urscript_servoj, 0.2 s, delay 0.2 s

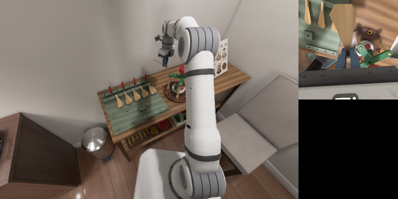R joints -12 42 68 1 71 -43, 697 135 276, -3 1 -100, 82 -58 -3, 9. Torso joints 532. Camera -2 159 776, 61 7 -79, 12 -99 0
servoj([-0.2022, 0.7368, 1.1916, 0.0183, 1.2388, -0.7591])
rq_move(235)
set_torso([0.532])

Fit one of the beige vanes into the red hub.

servoj([-0.0589, 0.7682, 1.0838, 0.0064, 1.2993, -0.2998])
rq_move(255)
